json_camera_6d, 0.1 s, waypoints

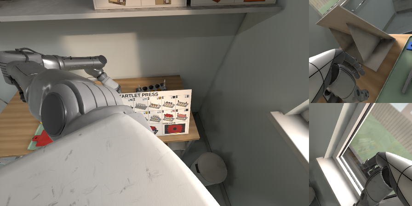R 544 79 77, 0 61 80, 84 -43 33, 104, tips 9 -10 133, 25 112 135, 7 113 135, -11 113 131. L -267 -39 871, 0 60 80, -92 -31 24, 36, tips 14 -25 134, 25 -76 135, 7 -76 135, -11 -43 71. Base. Head 58 53. Camera 788, 0 -60 -80
{"right": {"position": [0.544, 0.079, 0.077], "rotation": [-0.536, -0.673, 0.510, 0.844, -0.426, 0.325], "gripper": 0.104, "thumb": [0.009, -0.010, 0.133], "index": [0.025, 0.112, 0.135], "middle": [0.007, 0.113, 0.135], "ring": [-0.011, 0.113, 0.131]}, "left": {"position": [-0.267, -0.039, 0.871], "rotation": [-0.391, 0.736, -0.552, -0.921, -0.309, 0.239], "gripper": 0.036, "thumb": [0.014, -0.025, 0.134], "index": [0.025, -0.076, 0.135], "middle": [0.007, -0.076, 0.135], "ring": [-0.011, -0.043, 0.071]}, "base": [0.000, 0.000, 0.000], "head": [1.006, 0.921]}

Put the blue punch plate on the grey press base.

{"right": {"position": [0.544, 0.079, 0.076], "rotation": [-0.536, -0.673, 0.510, 0.844, -0.427, 0.323], "gripper": 0.104, "thumb": [0.009, -0.010, 0.133], "index": [0.025, 0.112, 0.135], "middle": [0.007, 0.113, 0.135], "ring": [-0.011, 0.113, 0.131]}, "left": {"position": [-0.288, -0.016, 0.860], "rotation": [-0.386, 0.736, -0.556, -0.922, -0.305, 0.236], "gripper": 0.035, "thumb": [0.015, -0.026, 0.134], "index": [0.025, -0.076, 0.135], "middle": [0.007, -0.077, 0.135], "ring": [-0.011, -0.043, 0.070]}, "base": [0.000, 0.000, 0.000], "head": [1.003, 0.919]}
